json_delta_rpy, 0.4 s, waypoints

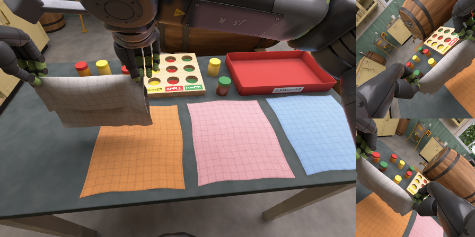R 460 69 209, 0 0 -100, 99 14 0, 0, tips 15 47 123, 21 59 126, 4 59 124, -13 55 122, -28 57 110. L 455 275 210, 0 0 -100, -99 13 0, 0, tips 17 -46 122, 21 -60 125, 4 -54 124, -12 -54 122, -27 -56 110. Base. Head -3 42. Camera 154 -2 444, 63 -4 -78, -5 -100 1

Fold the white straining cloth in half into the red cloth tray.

{"right": {"position": {"x": -0.2, "y": 0.7, "z": 0.2}, "thumb": {"thumb_x": 4.3, "thumb_y": 26.5, "thumb_z": -14.9}, "index": {"index_x": -1.1, "index_y": -19.8, "index_z": -8.0}, "middle": {"middle_x": 0.6, "middle_y": -4.4, "middle_z": -1.7}, "ring": {"ring_x": 0.0, "ring_y": 0.1, "ring_z": 0.0}, "little": {"little_x": 0.1, "little_y": 0.1, "little_z": 0.0}}, "left": {"position": {"x": -0.2, "y": 0.7, "z": 0.0}, "thumb": {"thumb_x": 2.9, "thumb_y": -25.0, "thumb_z": -13.9}, "index": {"index_x": -0.7, "index_y": 14.9, "index_z": -5.5}, "middle": {"middle_x": 1.1, "middle_y": 6.0, "middle_z": -3.6}, "ring": {"ring_x": 0.0, "ring_y": -0.1, "ring_z": 0.0}, "little": {"little_x": 0.1, "little_y": -0.1, "little_z": 0.0}}, "base": {"forward": 14.2, "left": -125.5, "turn_left": 0.1}}
